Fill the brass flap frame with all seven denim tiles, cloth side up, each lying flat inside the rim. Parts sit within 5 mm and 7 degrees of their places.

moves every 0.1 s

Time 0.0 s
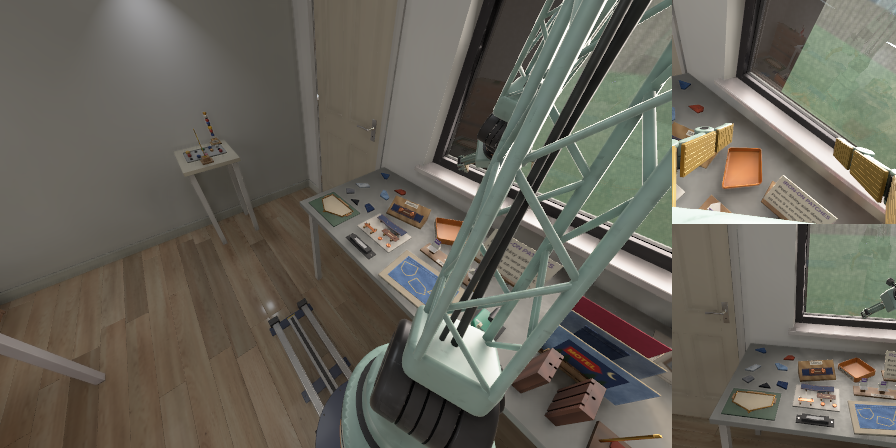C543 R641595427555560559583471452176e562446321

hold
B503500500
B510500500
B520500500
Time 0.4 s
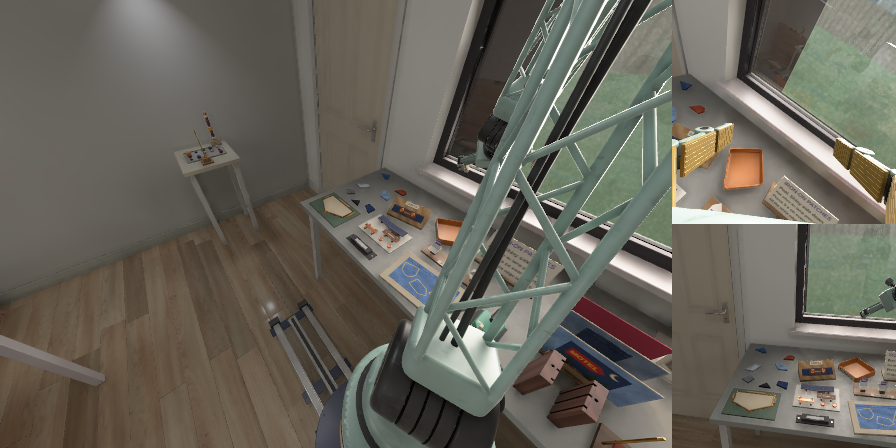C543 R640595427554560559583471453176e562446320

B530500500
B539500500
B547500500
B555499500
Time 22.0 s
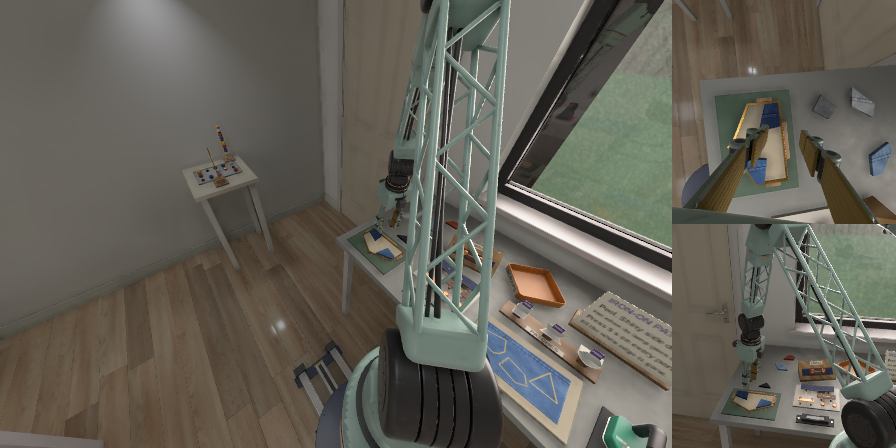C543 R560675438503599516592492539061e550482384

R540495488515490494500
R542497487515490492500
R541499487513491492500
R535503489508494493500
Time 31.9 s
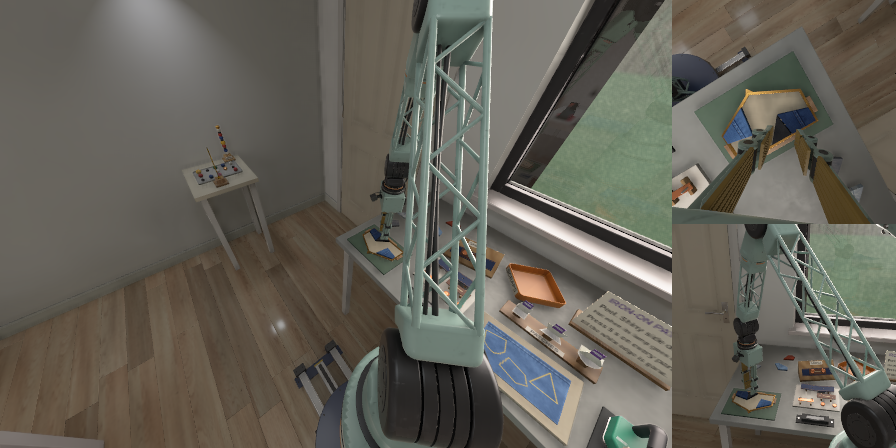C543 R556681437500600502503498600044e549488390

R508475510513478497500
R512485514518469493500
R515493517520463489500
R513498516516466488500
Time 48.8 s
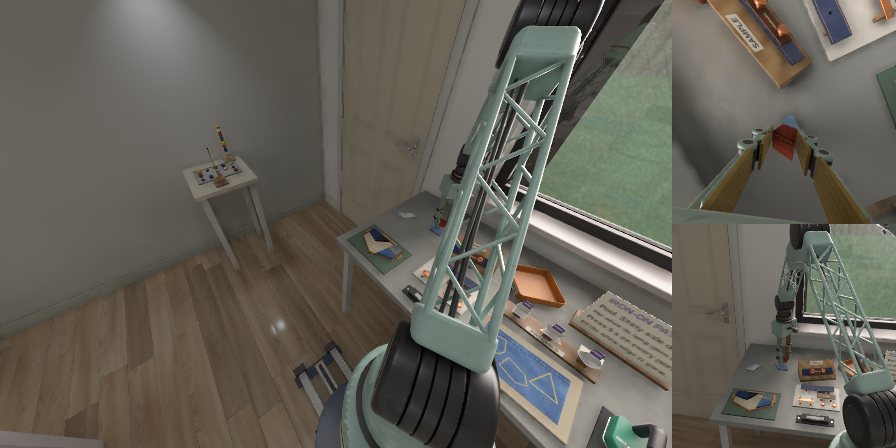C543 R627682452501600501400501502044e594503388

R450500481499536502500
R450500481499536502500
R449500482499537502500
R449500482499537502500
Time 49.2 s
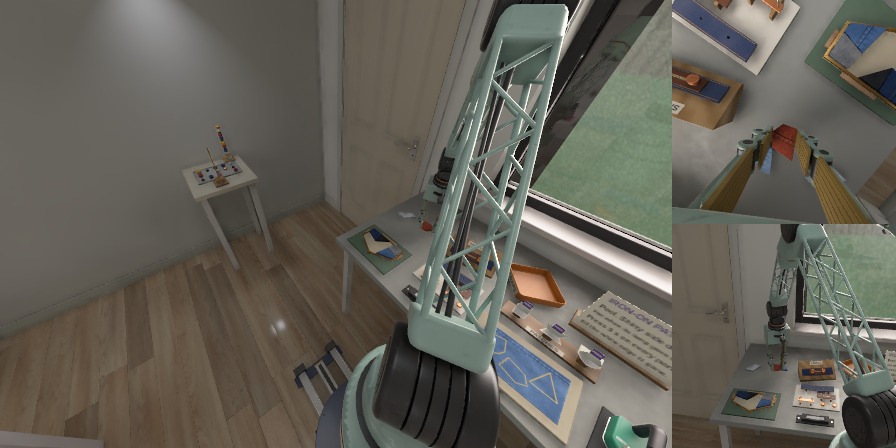C543 R609682445501600501411500546044e582496388

R450500482499536502500
R451500481499535502500
R452500482499535501500
R452500482499535501500
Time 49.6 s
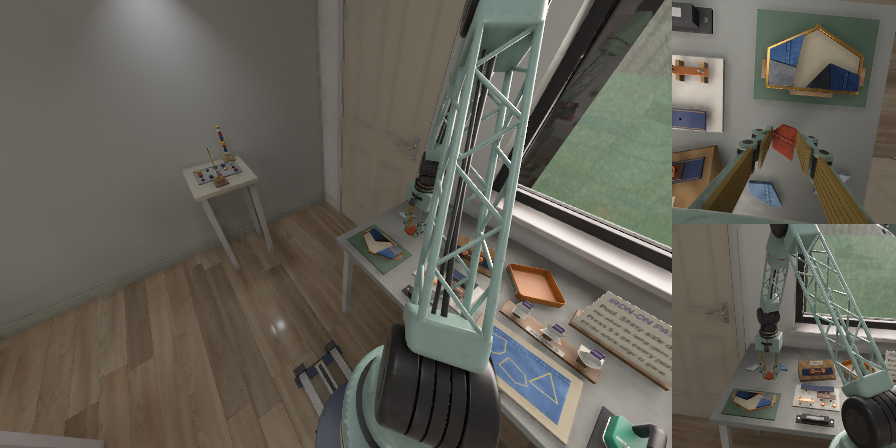C543 R586682437501600501452499587044e570490387

R451501482499535502500
R452501482499534502500
R453500483499534502500
R453499483499534502500
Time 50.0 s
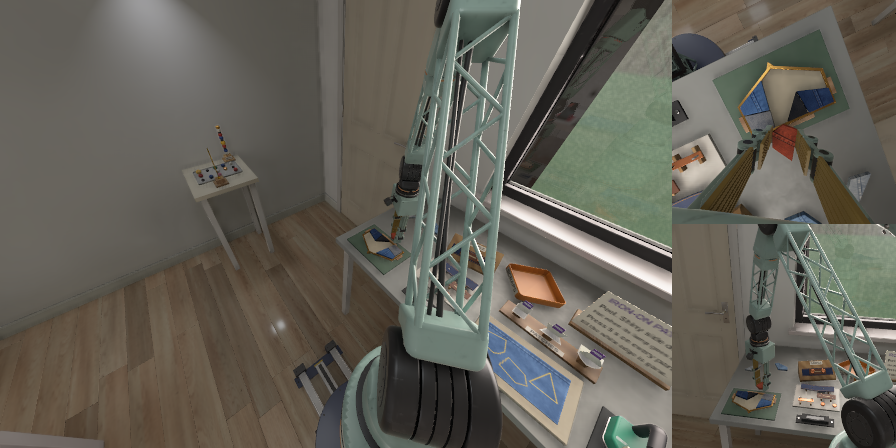C543 R566682429501600501500499600044e557487387

R454500483499533502500
R454501483499533502500
R460503486500529501500
R469506489500523501500
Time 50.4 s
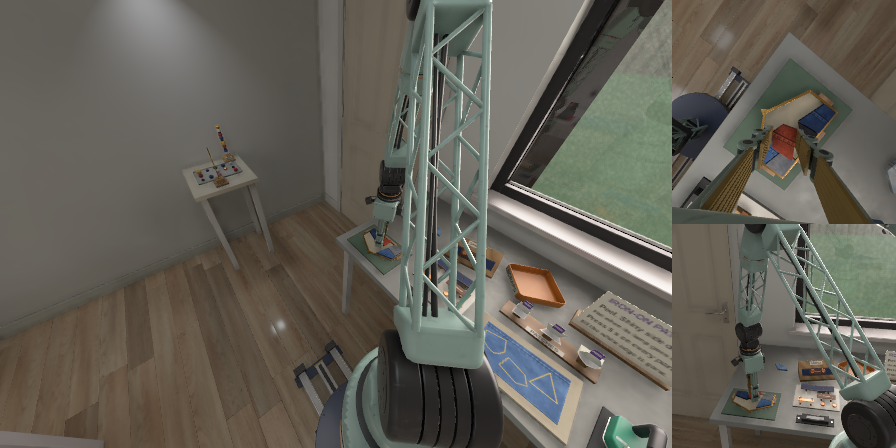C543 R548682423502600501545499590044e544485387

R480509493499514502500
R490511497499507502500
R497509499
R500505499
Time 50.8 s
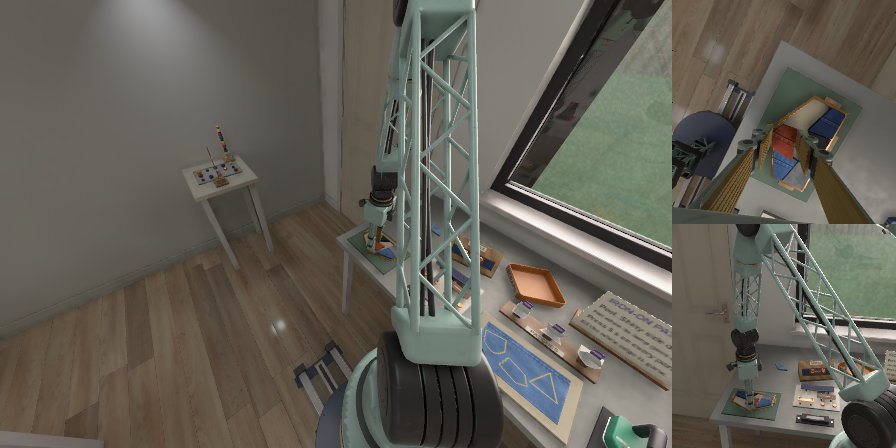C543 R542686421501600500556499583044e540487390

R501502500
hold
hold
R499502501
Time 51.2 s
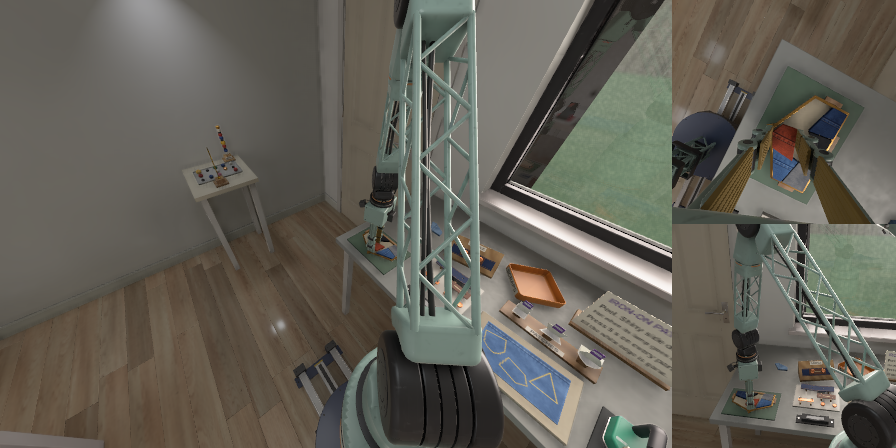C543 R542686421500600500556500583044e540488390

R499504501
R500506501
R500507500500500500506
hold
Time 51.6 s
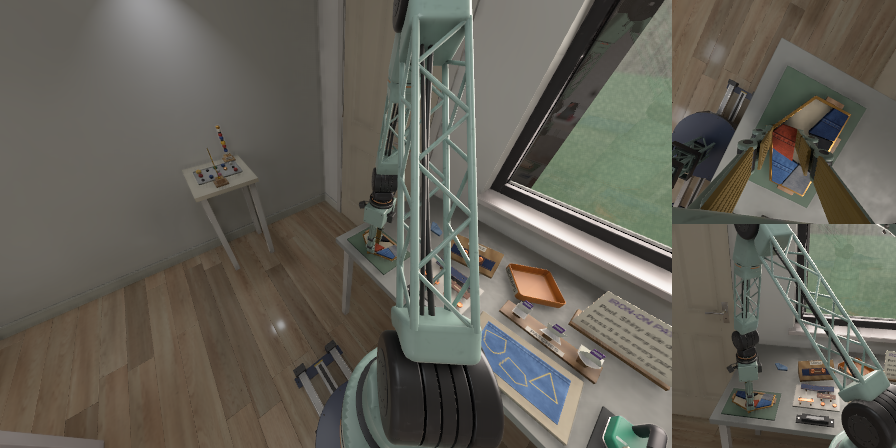C543 R542688421500600500556500583044e540489392

hold
hold
hold
hold
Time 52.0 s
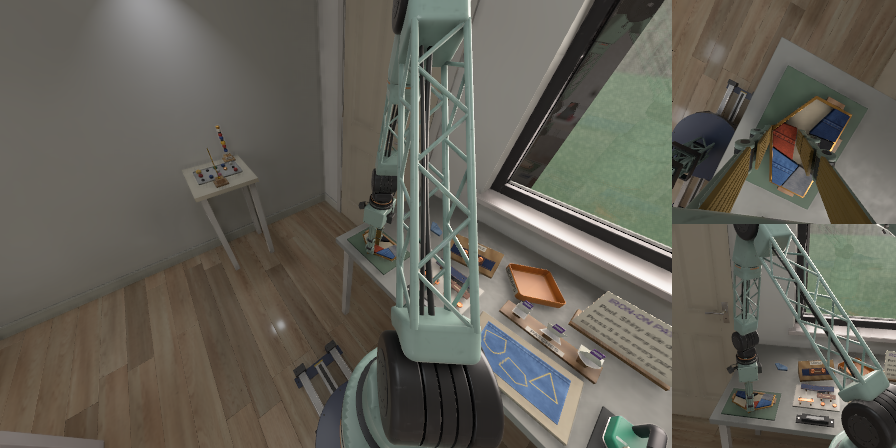C543 R542689421500600500556500583051e540490392

hold
hold
R500499500
R501495500
R503484501501501500500
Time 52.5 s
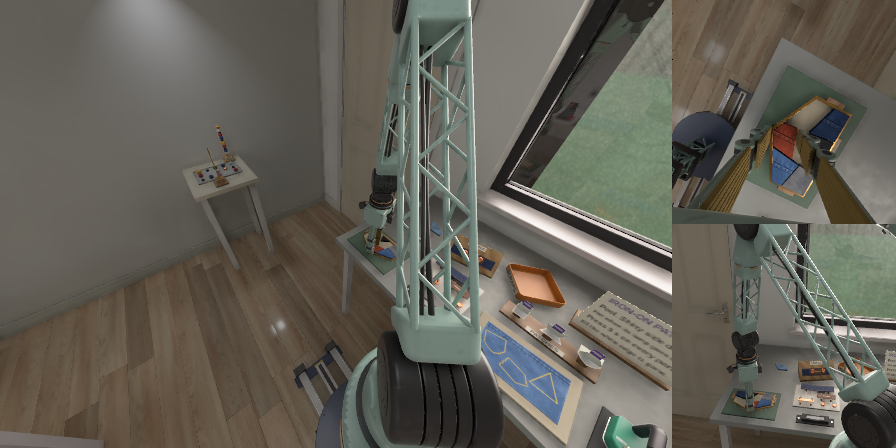C543 R542688421500600500556500583051e540489391

R508473503503503500523
R520467507508507500500
R532471511514510499500
R545481515520514498500
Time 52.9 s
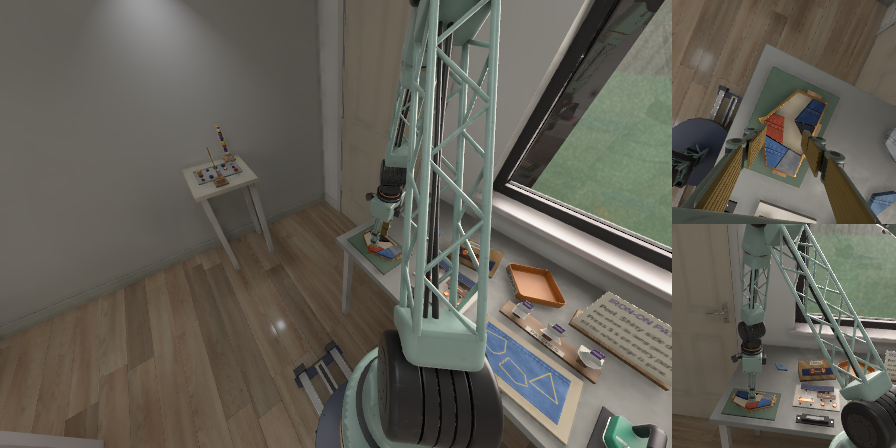C543 R550677424501599511563491577074e545479381

R553491518523516498500
R561498520522518498500
R564500520518519499500
R564500521512519500500
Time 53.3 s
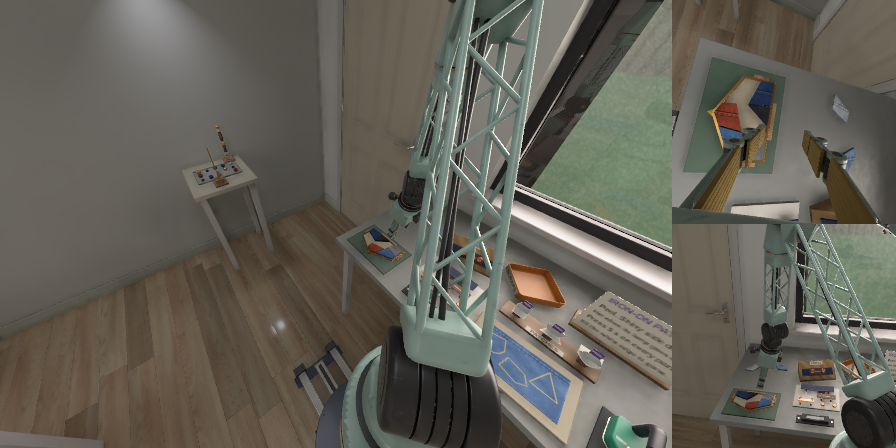C543 R570674430507593536578472557074e561480379

R565500522507519501500
R564500522503519502500
R563500521502520503500
R562501520502519503500
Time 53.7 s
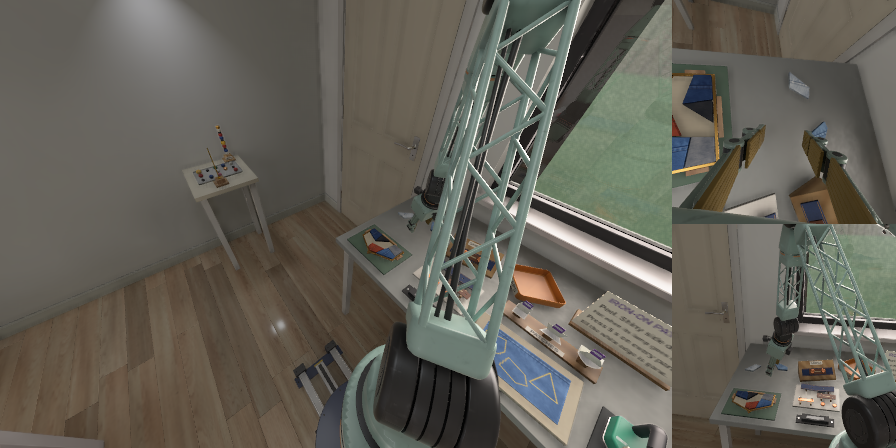C543 R599674440514591540592473529074e576483378

R558501519503518502500
R548501516502515502500
R537503513502511501500
R522504508502507500500
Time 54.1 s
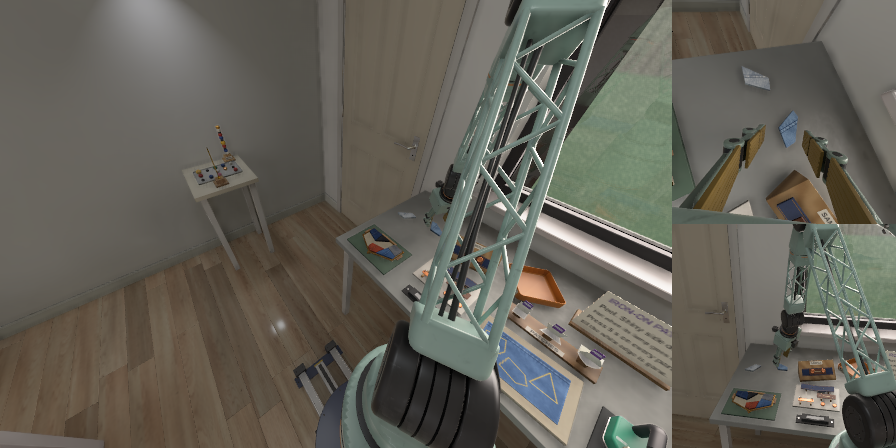C543 R620674446518591538597477508074e586487377

R510505504
R503504502
hold
hold
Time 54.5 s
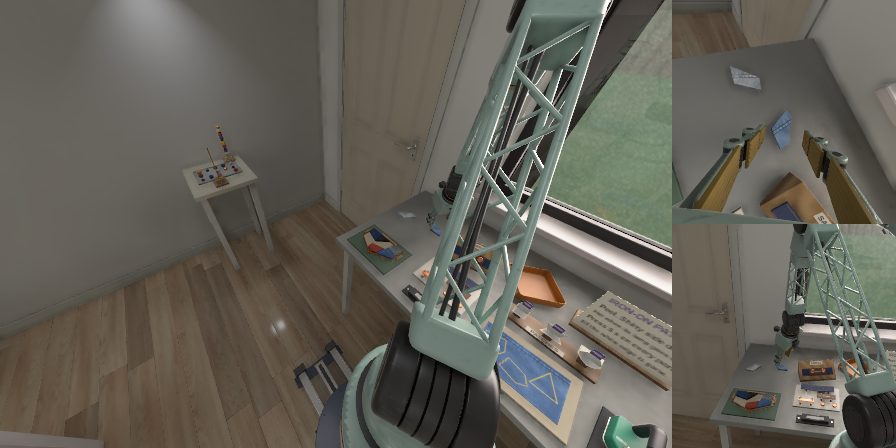C543 R623676447519590539597477505074e588489378

hold
hold
R500501500499500500492
R500502501497501501500
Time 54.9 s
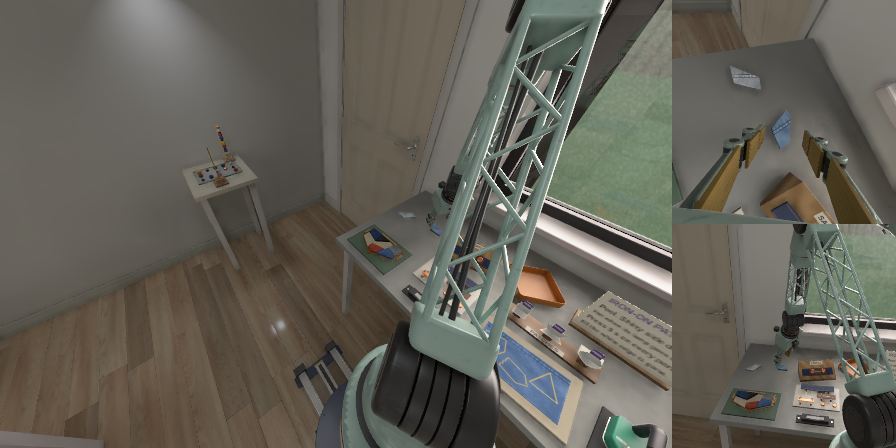C543 R622676447520590539597477505074e588489379

R502504505493501504500
R503507509488500507500
R505512511483500509500
R505516512481500510500
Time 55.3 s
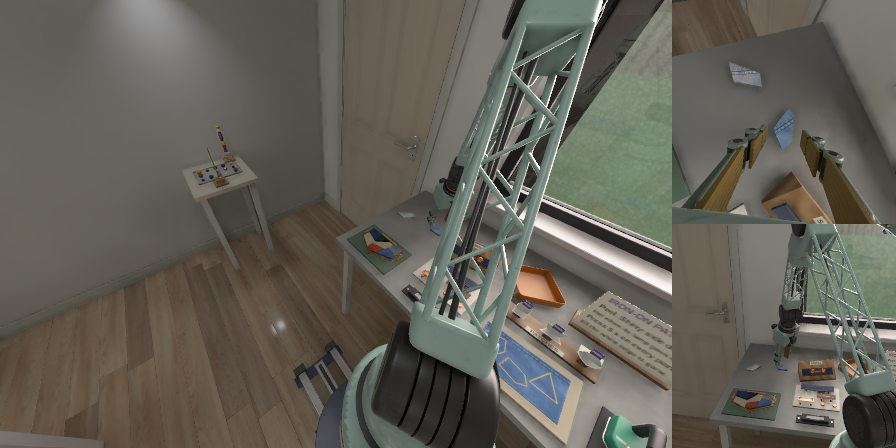C543 R623679450512596524599486508066e589493382

R506520512481500509500
R505522510484500508500
R502523506489500505500
R501521502495500502500
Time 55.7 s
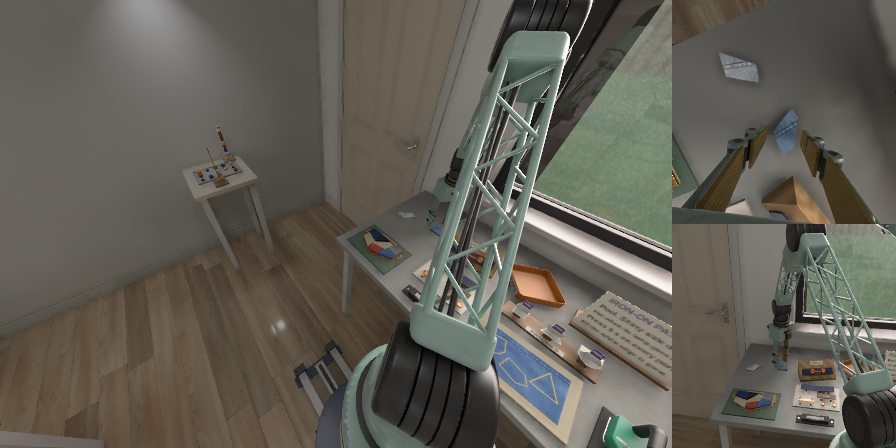C543 R625686454501600502600499509066e594507391

R500516500
R500511500
R500505500
R500502500501500500483
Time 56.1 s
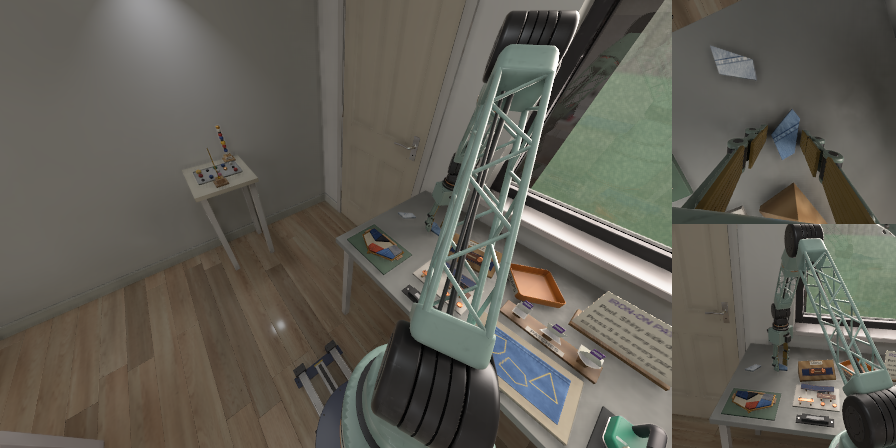C543 R625692455500600500600500509066e595511394

hold
hold
hold
hold
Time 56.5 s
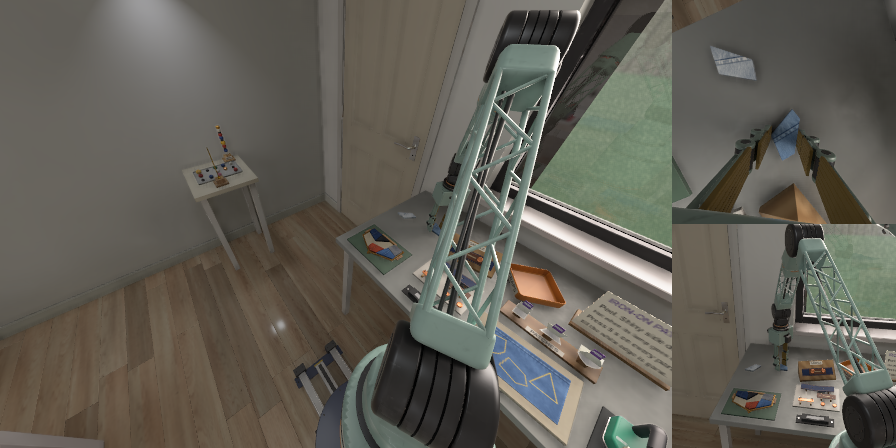C543 R626693455500600500600500509049e595511394

hold
hold
hold
R500499500
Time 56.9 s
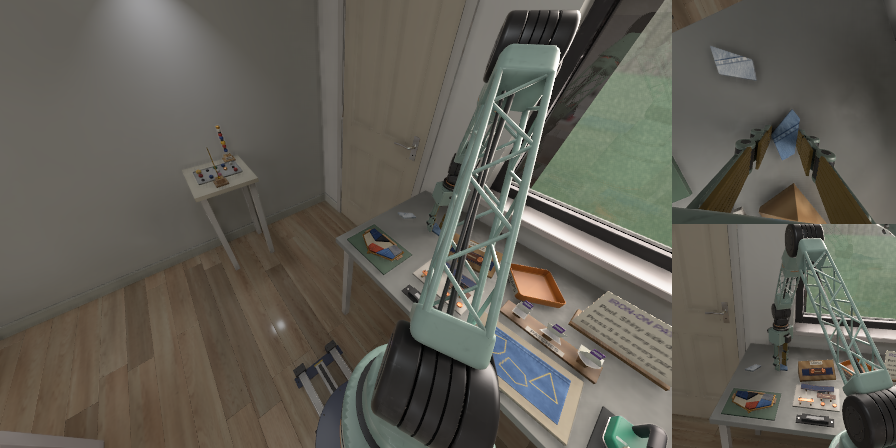C543 R625692455500600500600500509049e595511394

R499496500
R497487499500498500500
R494479497500496500500
R484474493499491500500
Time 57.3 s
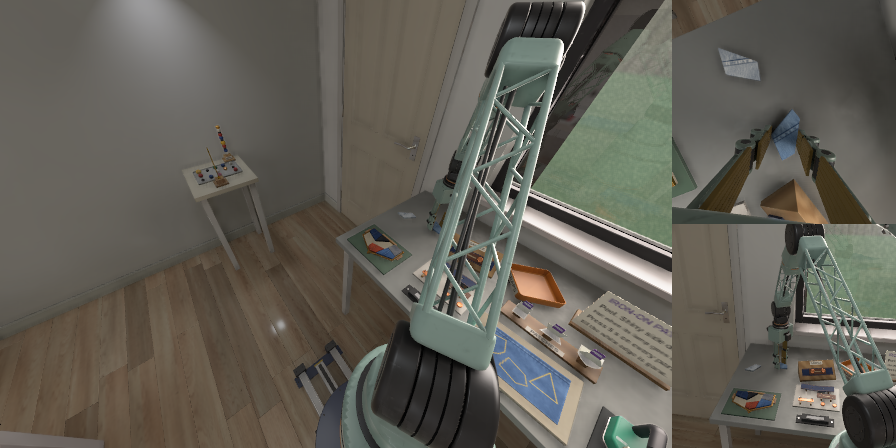C543 R625689454500600501599500511049e593507392

R473476489499485500500
R460485483499477500500
R451493479500472500500
R445499477499469500500
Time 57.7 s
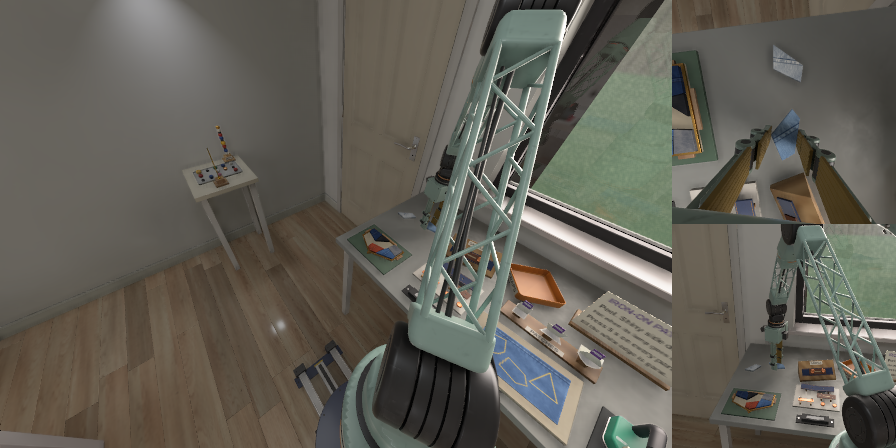C543 R609681448501600501591499541049e583497388

R442500476499467501500
R442500476498467501500
R442500475498467501500
R442500475498467501500
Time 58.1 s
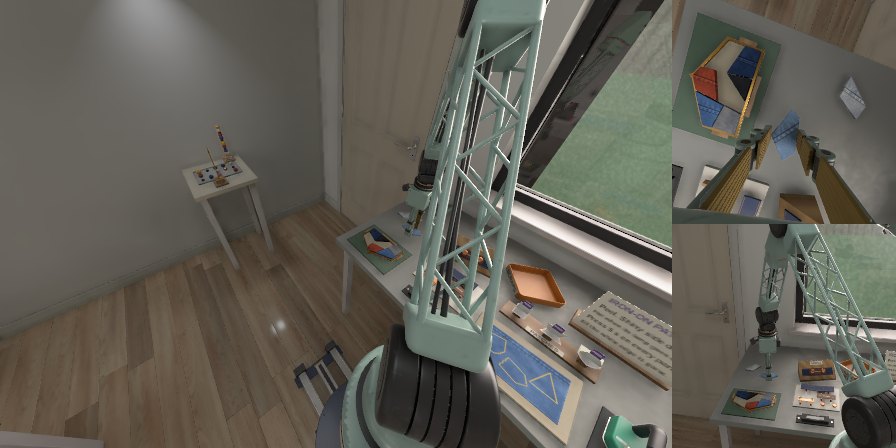C543 R585681438502600501562498578049e569490387

R443500475499467502500
R446501477499469502500
R451501479498472502500
R461504484498478502500
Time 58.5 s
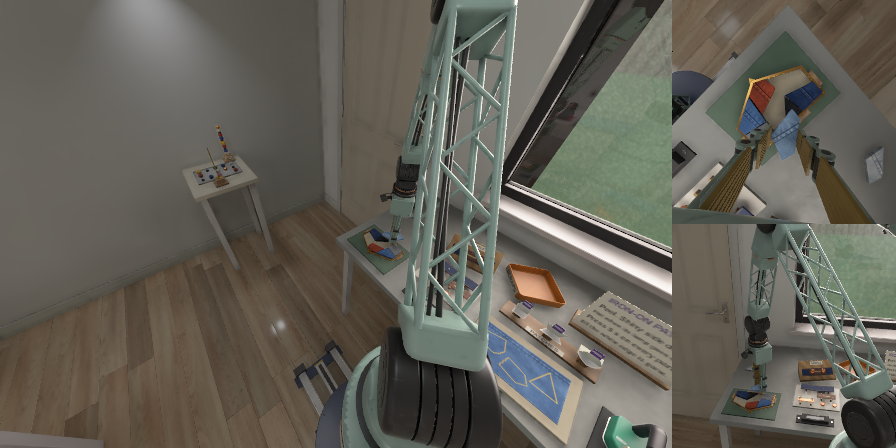C543 R563681428502600501523498597049e555486387

R473507488498484502500
R486510494499491502500
R494511497
R499508499
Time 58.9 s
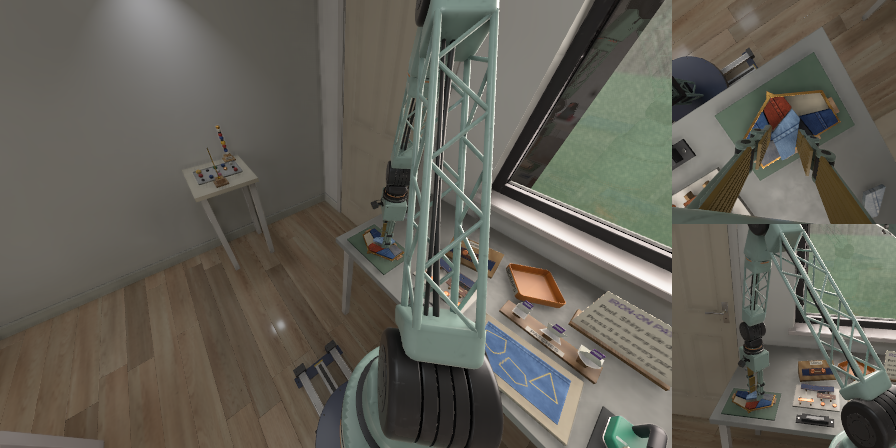C543 R555684425501600501507499600049e550487389

R500504500
R500501501500500500500
hold
hold
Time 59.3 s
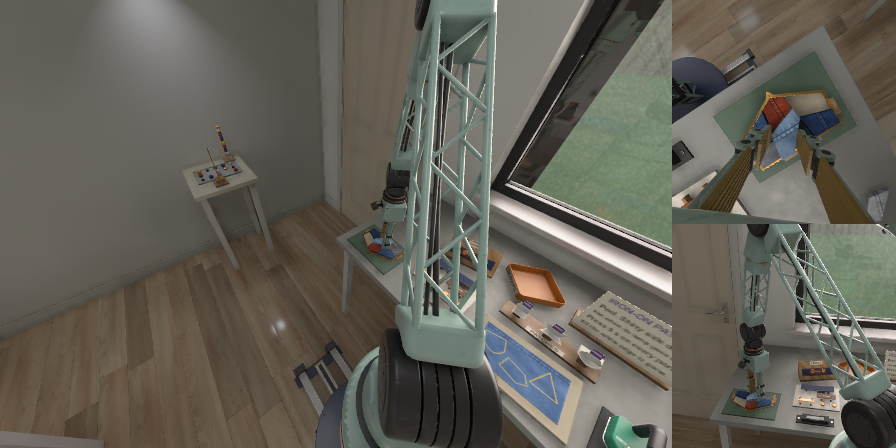C543 R555686425500600500507500600049e550488390

hold
R500501501
R501503501
R501505501
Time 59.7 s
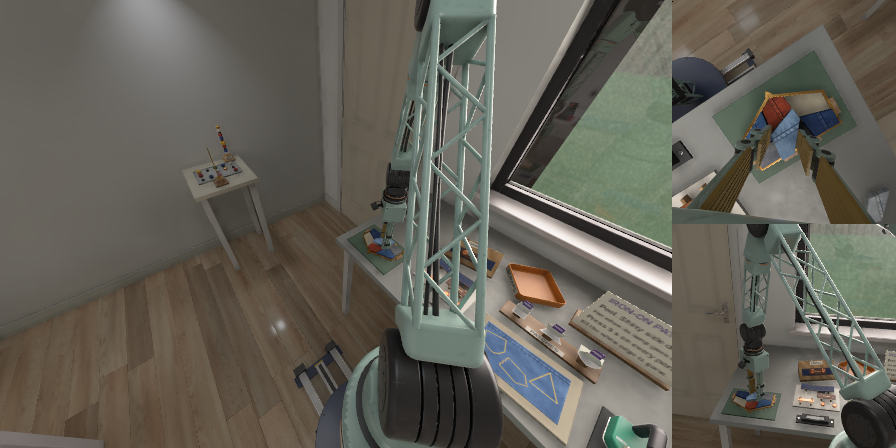C543 R555686425500600500507500600049e550489390

R500505500500500500506
R500503500
hold
hold
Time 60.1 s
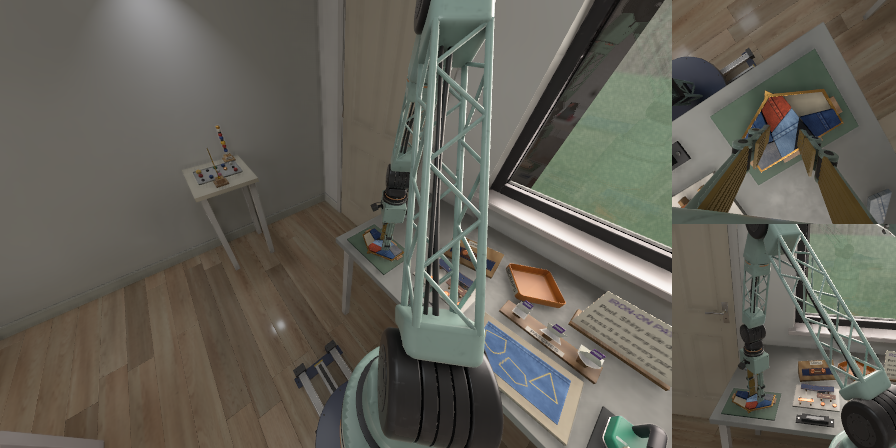C543 R555687425500600500507500600055e550490391

hold
hold
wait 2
R500498500
R500495501
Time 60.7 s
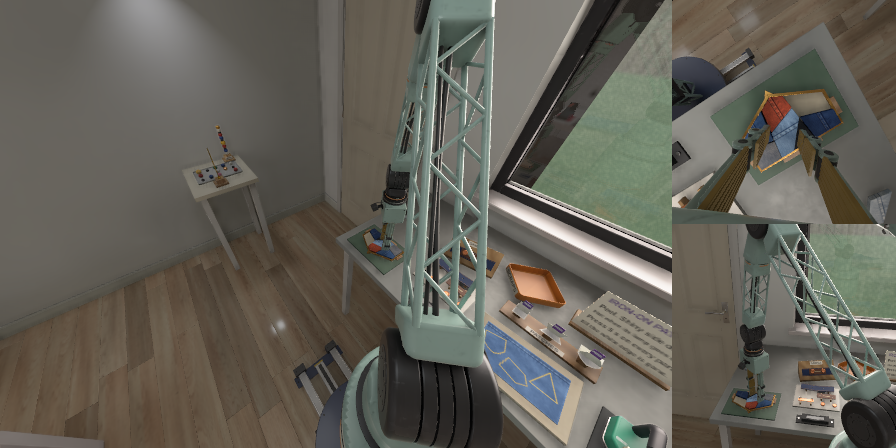C543 R556687425500600500507500600055e550490391

R502484503501500500500
R505474507503500500511
R513470516509500499500
R522475528516500497500
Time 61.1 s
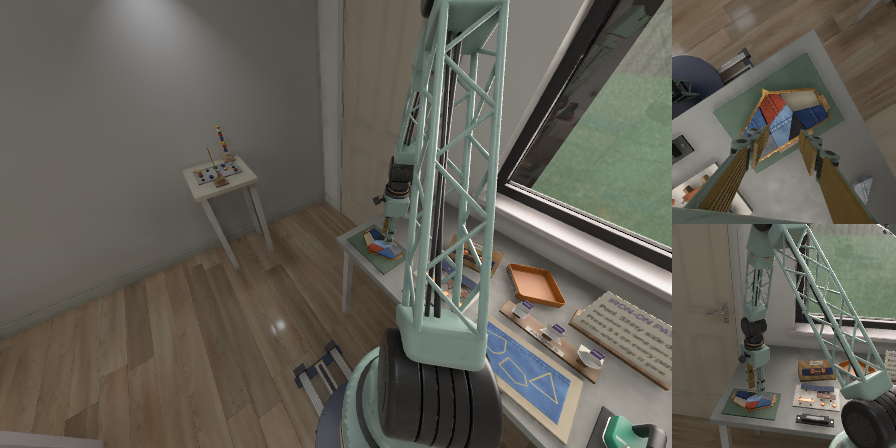C543 R558678429501600506507494600064e551483384

R531486540522500495500
R537493548525500494500
R541499552523501494500
R543499553518501494500
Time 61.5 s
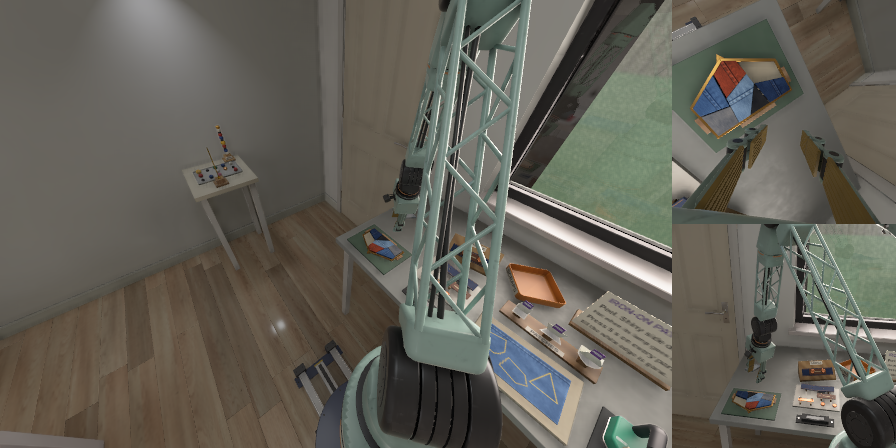C543 R572674447507593535506464593066e558483383

R541499552512501495500
R539500549506501496500
R532501540
R524503531
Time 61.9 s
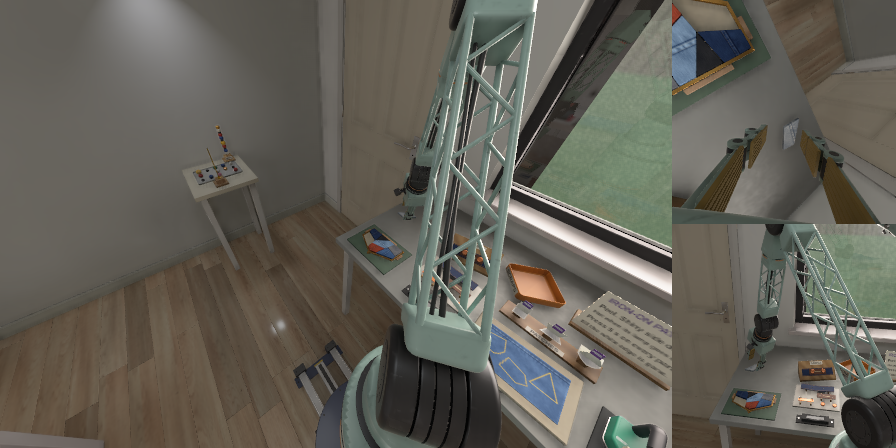C543 R588674466511589543505456590066e566489387

R514504519
R506505509502500498500
R501504503
hold
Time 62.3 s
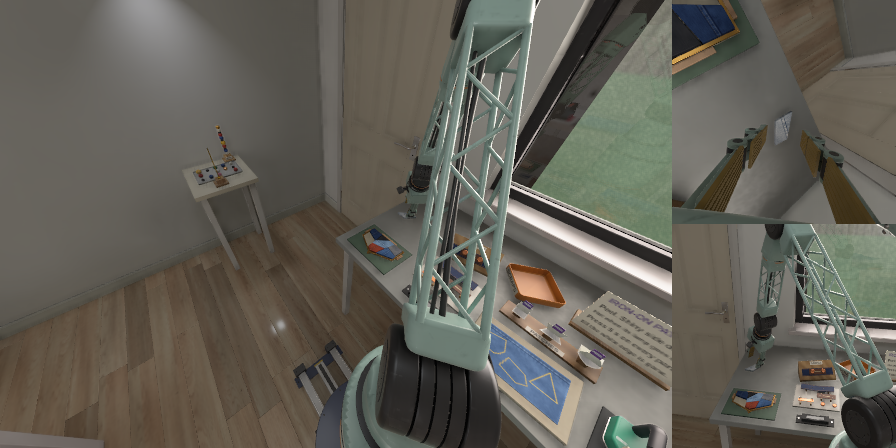C543 R592675471513589544504455589066e568492389

R500501500
hold
hold
hold
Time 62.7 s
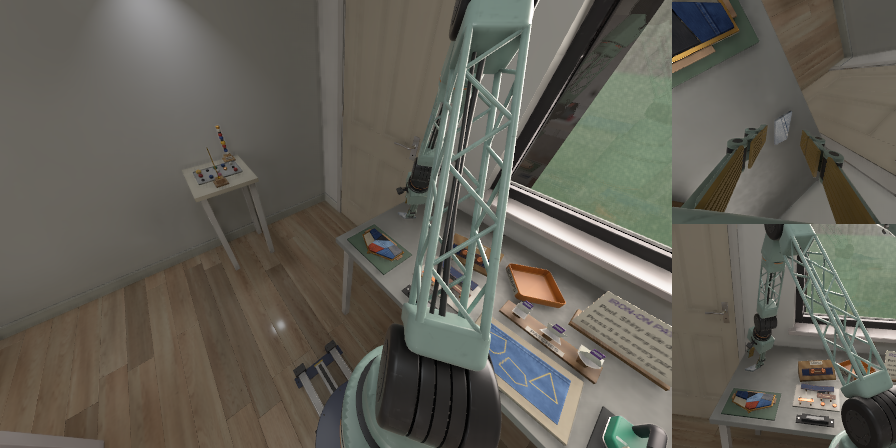C543 R592676471513588545504454589066e568492390

R500501501499500501492
R501502502497500501500
R502504506492500502500
R501507510486500504500
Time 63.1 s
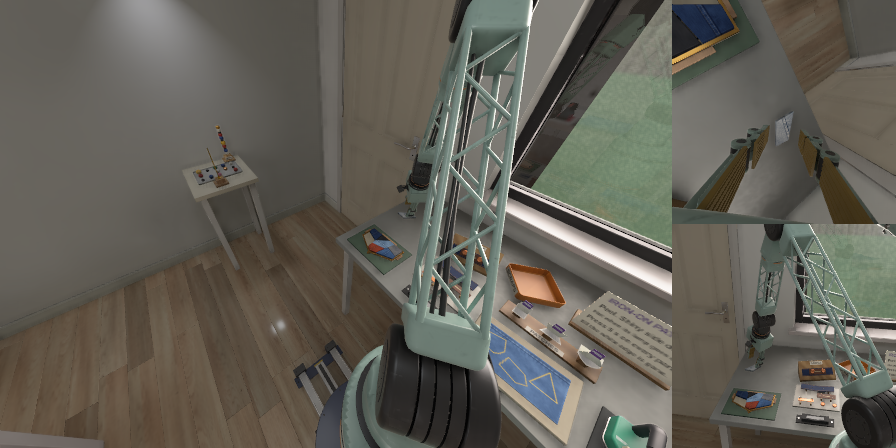C543 R592677473511592538505461592058e568493390

R502512515481500506500
R503516515479500506500
R502519515480500506500
R502521514481500505500
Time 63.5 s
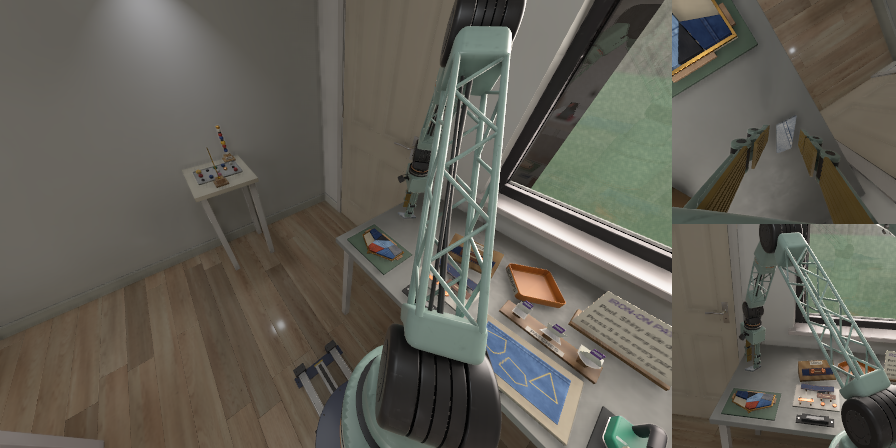C543 R593684479503599510507490599058e570504399

R502522510486500504500
R501522505493500502500
R500517500
R500512499
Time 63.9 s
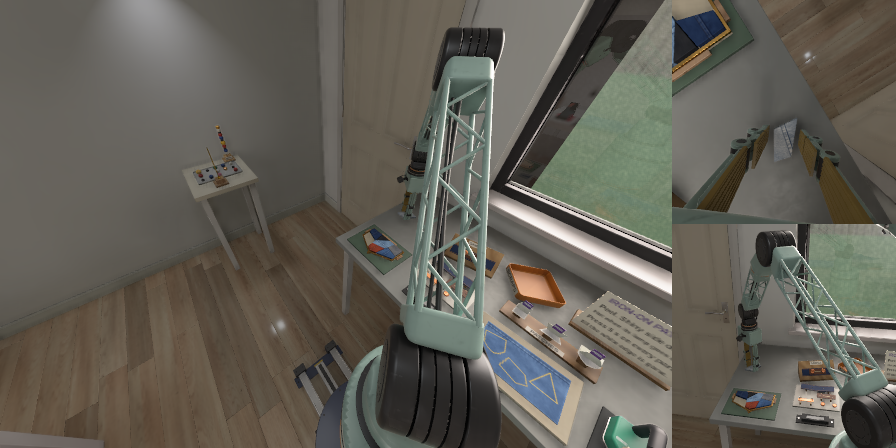C543 R593692481500600499507501600058e572518407

R500506500
R500502500501500500483
hold
hold
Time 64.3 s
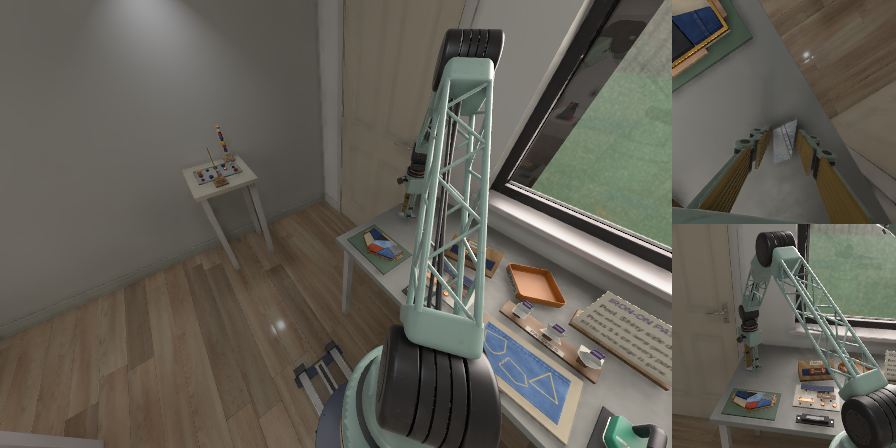C543 R593693481500600500507500600044e572518407

hold
hold
hold
R500499500
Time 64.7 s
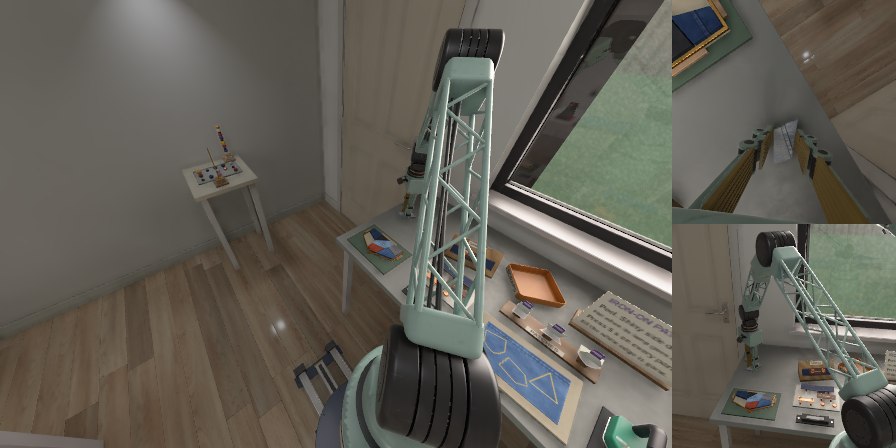C543 R593693481500600500507500600042e572518407

R499496499
R498487498500499500500
R495478496500496500500
R488474490500488500500
